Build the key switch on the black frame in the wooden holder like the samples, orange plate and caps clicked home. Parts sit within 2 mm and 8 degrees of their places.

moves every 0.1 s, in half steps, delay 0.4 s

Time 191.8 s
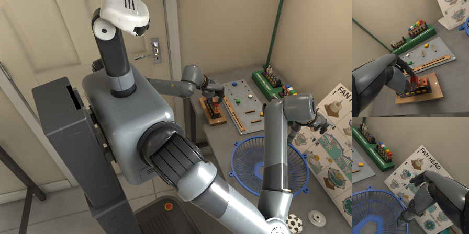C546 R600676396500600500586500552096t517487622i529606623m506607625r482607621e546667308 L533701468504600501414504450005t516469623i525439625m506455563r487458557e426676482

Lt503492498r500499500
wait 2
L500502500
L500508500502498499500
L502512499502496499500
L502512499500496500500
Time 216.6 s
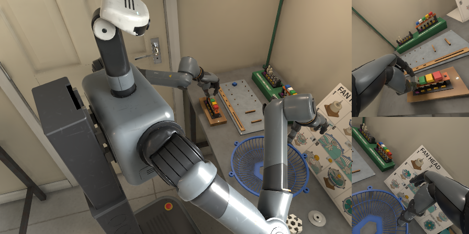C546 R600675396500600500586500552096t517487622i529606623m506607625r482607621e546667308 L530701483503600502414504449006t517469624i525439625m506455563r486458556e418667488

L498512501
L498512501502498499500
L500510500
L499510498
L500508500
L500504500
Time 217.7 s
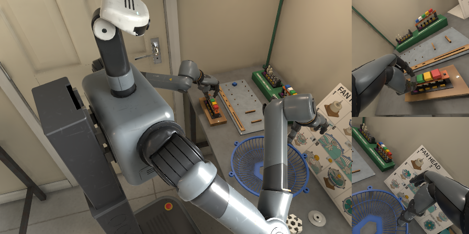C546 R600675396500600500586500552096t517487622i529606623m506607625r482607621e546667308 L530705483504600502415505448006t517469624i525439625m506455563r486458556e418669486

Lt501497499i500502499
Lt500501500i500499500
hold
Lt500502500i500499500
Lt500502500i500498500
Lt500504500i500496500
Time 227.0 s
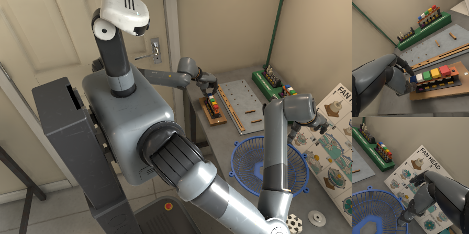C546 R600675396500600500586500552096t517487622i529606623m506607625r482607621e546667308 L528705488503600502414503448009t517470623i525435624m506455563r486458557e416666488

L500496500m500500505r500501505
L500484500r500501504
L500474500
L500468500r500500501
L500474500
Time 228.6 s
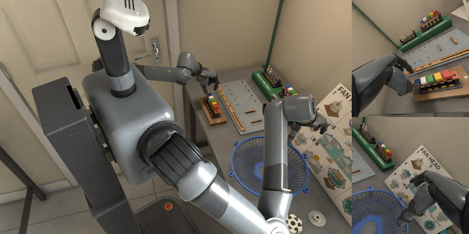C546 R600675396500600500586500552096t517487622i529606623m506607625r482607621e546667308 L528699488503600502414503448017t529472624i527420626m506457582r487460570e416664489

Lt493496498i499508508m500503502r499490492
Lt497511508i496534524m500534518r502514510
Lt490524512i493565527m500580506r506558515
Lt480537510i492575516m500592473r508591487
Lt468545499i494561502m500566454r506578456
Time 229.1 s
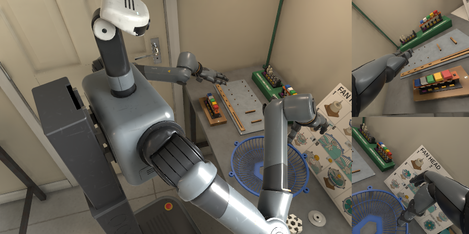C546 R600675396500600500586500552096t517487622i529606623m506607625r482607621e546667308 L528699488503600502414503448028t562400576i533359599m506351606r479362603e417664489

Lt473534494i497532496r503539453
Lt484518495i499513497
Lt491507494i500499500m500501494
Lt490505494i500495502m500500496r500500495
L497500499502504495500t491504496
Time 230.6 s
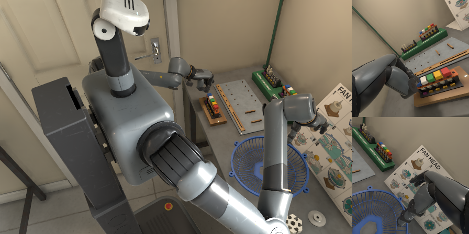C546 R600675396500600500586500552096t517487622i529606623m506607625r482607621e546667308 L527699488522597505412522459000t534457585i523464619m506456575r487460567e405663484

Lt494504495
Li501486506
Lt495503496
Lt498503498i501493502
Lt498501498i500497501
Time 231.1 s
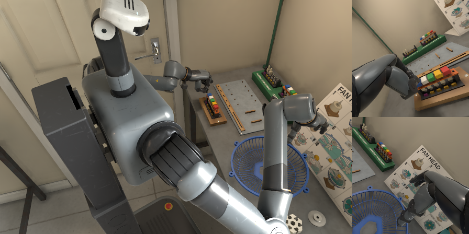C546 R600675396500600500586500552096t517487622i529606623m506607625r482607621e546667308 L527699488531595507412532464000t534458585i523464619m506456575r487460567e400664481

Lt498500498i500499500
Lt497499498
Li500501500
Lt498499498i500502500
Lt499498498
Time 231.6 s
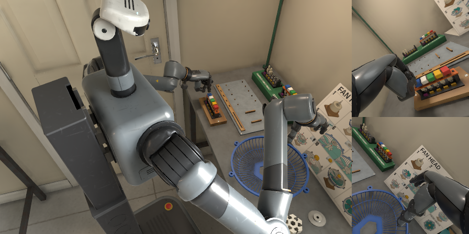C546 R600675396500600500586500552096t517487622i529606623m506607625r482607621e546667308 L527700488531595507412532464000t528459582i524451625m506456575r487460567e400664481

hold
Lt500499499
Lt500499499
L500508500
L500518500
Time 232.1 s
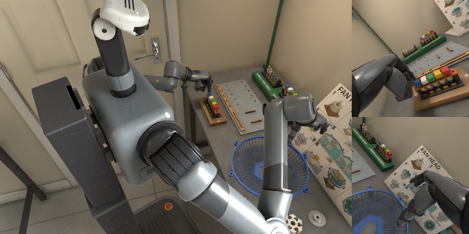C546 R600675396500600500586500552096t517487622i529606623m506607625r482607621e546667308 L527700488531595507412532464000t525458581i524452624m506456575r487460567e400664481

L499520498
L500516500
L498512501
L498512501
L498516501500500500500
L499518503
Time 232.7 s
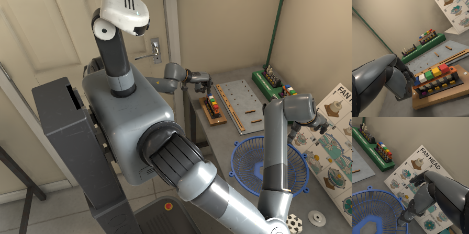C546 R600675396500600500586500552096t517487622i529606623m506607625r482607621e546667308 L527703488531595506412531464000t524457581i523453624m506456575r487460567e400665479

L497520504
hold
L499518503
hold
hold
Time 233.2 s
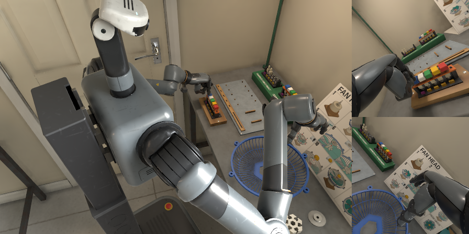C546 R599675396500600500586499552096t517487622i529606623m506607625r482607621e546667307 L527704488533594507413533464000t524457581i524452624m506456575r487460567e399666478

L499504503
L502492499
L506486488
L507486477
L505494473
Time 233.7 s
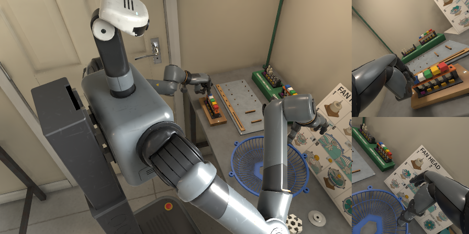C546 R599675396500600500586499552096t517487622i529606623m506607625r482607621e546667307 L527704488533594507413533464000t525457581i524452624m506456575r487460567e400667478

L505502478
L504510489
L501514497e499502498
L498514501
L498512501
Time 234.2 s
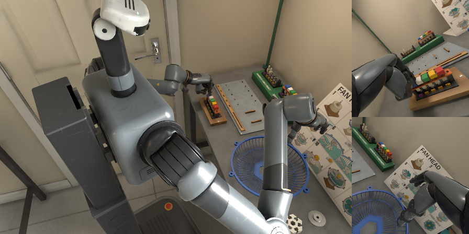C546 R600675396500600500586500552096t517487622i529606623m506607625r482607621e546667308 L528702484532595507412532464000t525457581i523453624m506456575r487460567e401667478

L496516502
L496520502
hold
hold
hold
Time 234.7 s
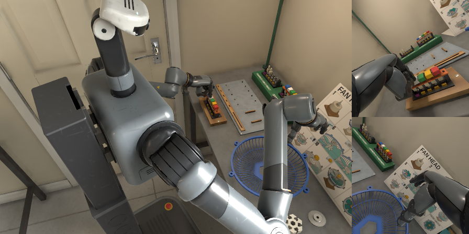C546 R599675396500600500586499552096t517487622i529606623m506607625r482607621e546667308 L528703483532594507412533464000t525457581i524453624m506456575r487460567e401669477

L501504502
L502492499
L504488489i500501500
L505486478
L505494473
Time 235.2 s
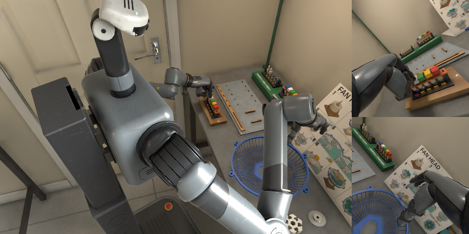C546 R599675396500600500586499552096t517487622i529606623m506607625r482607621e546667307 L528704483533594507413533464000t525457581i524452624m506456575r487460567e401669477

L507502477
L505510487t499499500
L501512497
L498514501
L496514502
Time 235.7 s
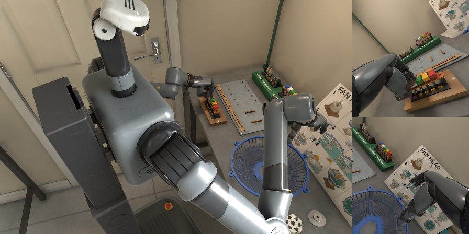C546 R600675396500600500586500552096t517487622i529606623m506607625r482607621e546667308 L529702479532595507412532464000t525457581i523453624m506456575r487460567e402670477

L496516502
L499520503
L499520503
Li500502499
hold
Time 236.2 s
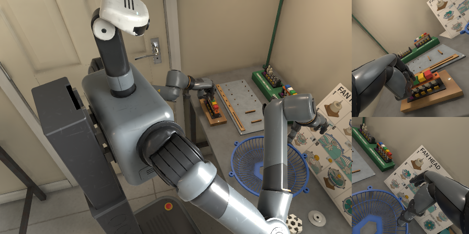C546 R599675396500600500586499552096t517487622i529606623m506607625r482607621e546667308 L529703477532594507413533464000t524456581i524452624m506456575r487460567e403672475

Li500503499
hold
Li500503499
hold
L499516503i500504499
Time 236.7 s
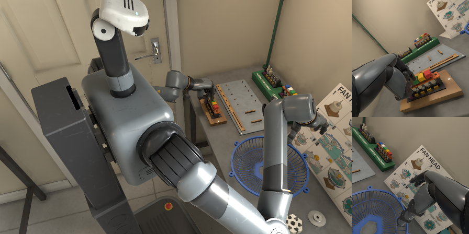C546 R599675396500600500586499552096t517487622i529606623m506607625r482607621e546667307 L529704477533594507413533464000t524456581i524452624m506456575r487460567e403672475

L499506503
L500494500
L504488489
L507486477
L507494472i500499500
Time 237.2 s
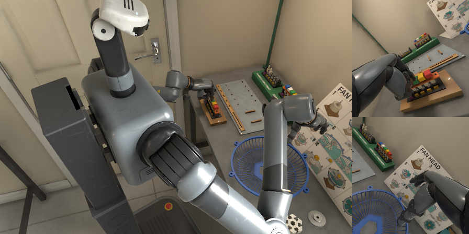C546 R599675396500600500586499552096t517487622i529606623m506607625r482607621e546667308 L529704477533594507413533464000t524456581i524452624m506456575r487460567e403672475

L505502478
L504510489
L501514497e500500500
L498514501i500499500
L498512501
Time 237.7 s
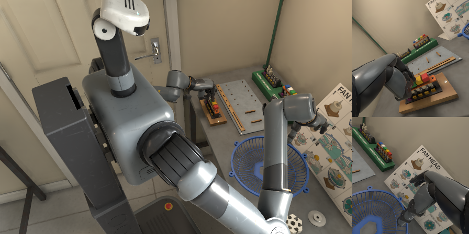C546 R600675396500600500586500552096t517487622i529606623m506607625r482607621e546667308 L530702474532595507412532464000t523457581i523453624m506456575r487460567e404673475

L498516501
L498518501
L499518503
hold
L499518503
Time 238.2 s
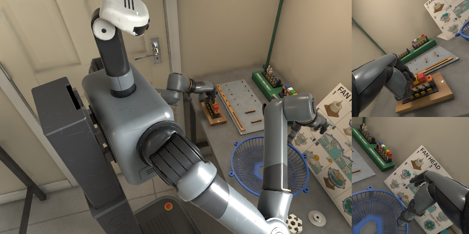C546 R599675396500600500586499552096t517487622i529606623m506607625r482607621e546667308 L531704472532594507412533464000t523457581i523453624m506456575r487460567e405674474

hold
hold
L497520504
L497522504
hold
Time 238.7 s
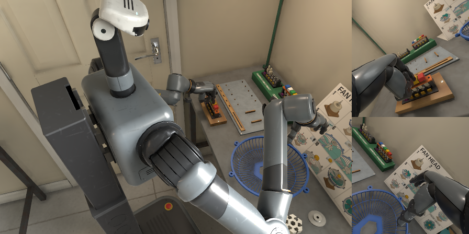C546 R599675396500600500586499552096t517487622i529606623m506607625r482607621e546667307 L531704472533594507413533464000t523457581i524452624m506456575r487460567e405674474

hold
L499522503
hold
hold
hold
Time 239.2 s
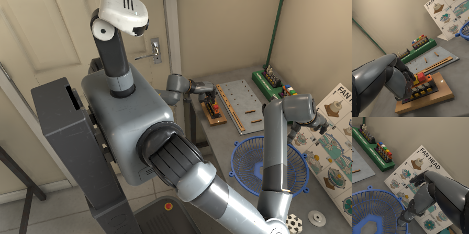C546 R599675396500600500586499552096t517487622i529606623m506607625r482607621e546667308 L530704472533594507413534464000t523457581i524452624m506456575r487460567e404674474

L498506501
L500492500
L506486488
L507484477
L505494473i500501500
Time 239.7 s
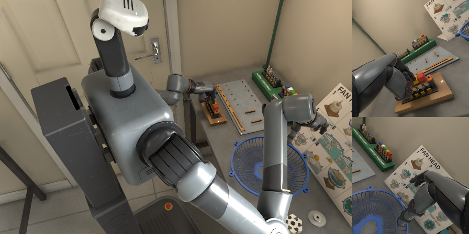C546 R599675396500600500586499552096t517487622i529606623m506607625r482607621e546667308 L530704472533594507413533464000t523457581i524452624m506456575r487460567e404674474

L505502478
L503510488i500499500
L501514497i500501500
L500516500
L498514501i500501500
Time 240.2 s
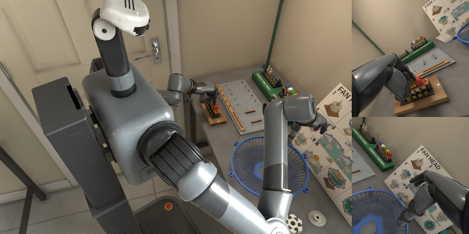C546 R599675396500600500586500552096t517487622i529606623m506607625r482607621e546667308 L532702467532595507412532464000t523456581i523453624m506456575r487460567e407677473

L496520502
L497524504i500499500
Li500501500
hold
Li500501500
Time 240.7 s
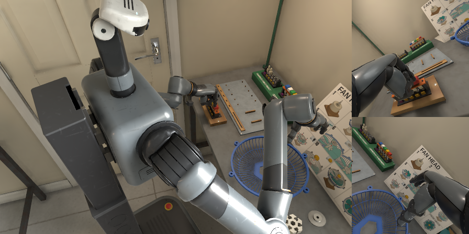C546 R599675396500600500586499552096t517487622i529606623m506607625r482607621e546667308 L532703467533594507413533464000t524456581i523453624m506456575r487460567e407677472

hold
hold
L501510502
L504494503
L503480507
L501470511
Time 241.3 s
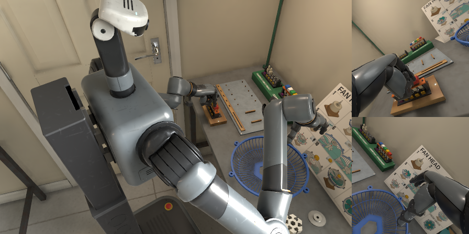C546 R599675396500600500586499552096t517487622i529606623m506607625r482607621e546667307 L531703467534594507413534464000t524456581i524452624m506456575r487460567e406677471

L496478506
L496490502
hold
hold
hold
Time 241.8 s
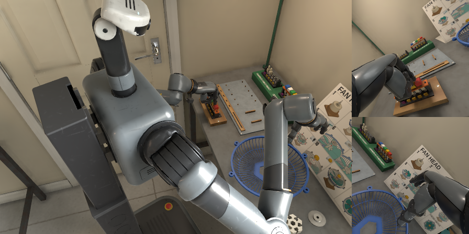C546 R600676396500600500586500552096t517487622i529606623m506607625r482607621e546667308 L532700468532595506412532464000t524456581i523453624m506456575r487460567e407676474

hold
L502510495e502502499
L505518491e502506495
L503518492e501508493
L500514496e497504495
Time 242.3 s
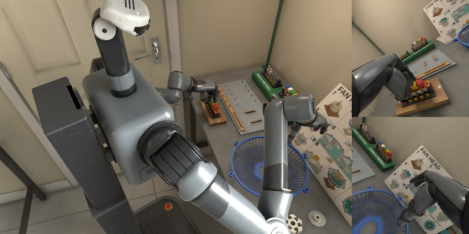C546 R600675396500600500586500552096t517487622i529606623m506607625r482607621e546667308 L531699468532595507412532464000t524456581i523453624m506456575r487460567e407676474

L500512500
L498512501
L498514501
L498514501
L498520501
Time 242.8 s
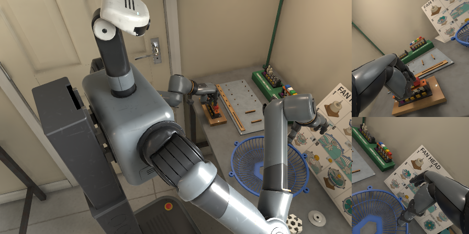C546 R600676396500600500586500552096t517487622i529606623m506607625r482607621e546667308 L532702467532595507412532464000t524456581i523453624m506456575r487460567e407677473

L496522502
L496524502
hold
hold
L499526503
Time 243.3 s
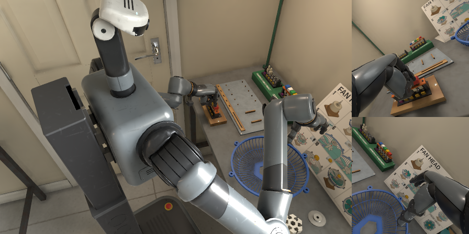C546 R599675396500600500586499552096t517487622i529606623m506607625r482607621e546667307 L532704467533594507413533464000t524456581i524452624m506456575r487460567e407677472

L499530503
Li500503499
hold
hold
L501512502
L499496507i500504498
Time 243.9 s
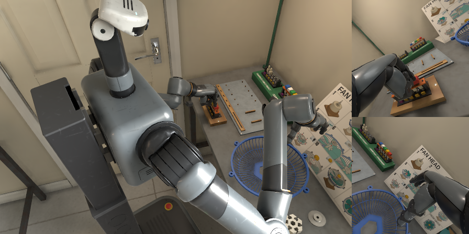C546 R599675396501600500586499552096t517487622i529606623m506607625r482607621e546667307 L532704467534594507413534464000t524456581i524451624m506456575r487460567e406677472

L488480535
L472468562i500503499
L461472576i500499500
L458484584e452432525
L462490587e455430522
L465492581i500499501e463438515
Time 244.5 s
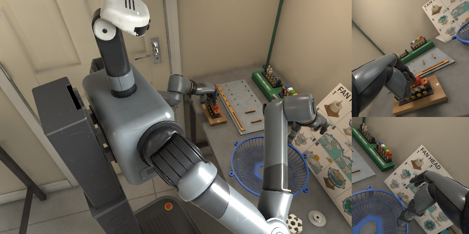C546 R600676396500600500586500552096t517487622i529606623m506607625r482607621e546667308 L531702470532595507412532464000t523457581i523454623m506456575r487460567e405675474

L478494551e477462509
Li500499500e493486503
Li500501500
hold
hold
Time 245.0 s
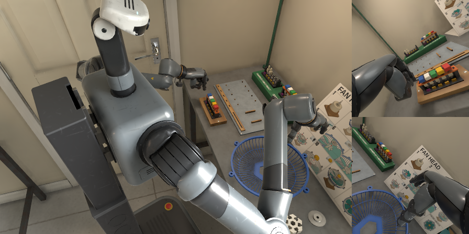C546 R600675396500600500586500552096t517487622i529606623m506607625r482607621e546667307 L521697491532595506412532464000t523457581i523453624m506456575r487460567e394658480

hold
hold
L500496500
L500484500
L502476495
L519488466496494511500
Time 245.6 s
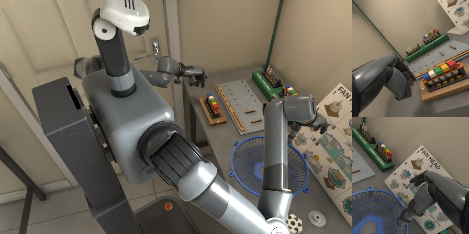C546 R600675396500600500586500552096t517487622i529606623m506607625r482607621e546667308 L520697493532595506412532464000t524456581i523453624m506456575r487460567e393656481

L540506435494488520500
L550514419493484523500
L551516416491484524500
L547514418492484526500
L543514422494486525500
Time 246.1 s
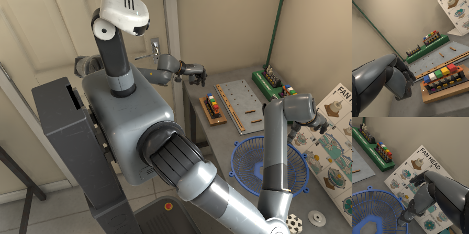C546 R599675396500600500586499552096t517487622i529606623m506607625r482607621e546667308 L522694489527596506412527461000t524456581i523453624m506456575r487460567e400658484

L527508450496492515500
hold
hold
L496500502
hold
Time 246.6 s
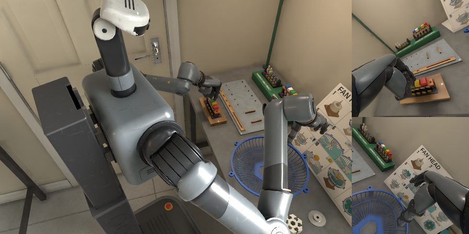C546 R600675396500600500586500552096t517487622i529606623m506607625r482607621e546667308 L533698469506600503415507448000t524456581i523453624m506456575r487460567e425672486

hold
Lt500500502i500497501
Lt499501514i501483504
Lt496517536i503462505
Lt494545540i504454501
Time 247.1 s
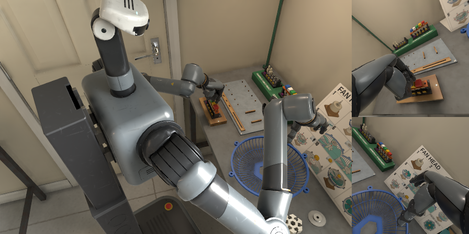C546 R599675396500600500586500552096t517487622i529606623m506607625r482607621e546667308 L534698467504600502415505447000t524456581i523453624m506456575r487460567e428673485

Lt495555526i504459496
Lt497540507
Lt499520498
hold
hold
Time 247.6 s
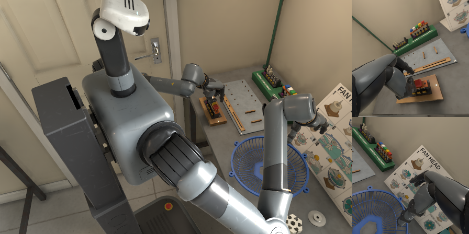C546 R599675396500600500586500552096t517487622i529606623m506607625r482607621e546667308 L534698467504600502415505447017t520471615i527419629m506456575r487460567e428673485

hold
Lt500490501i500504501
L500498500t500484502i499509501
Lt500484501i499511501
Lt500487500i499512500
Lt500488500i499511500
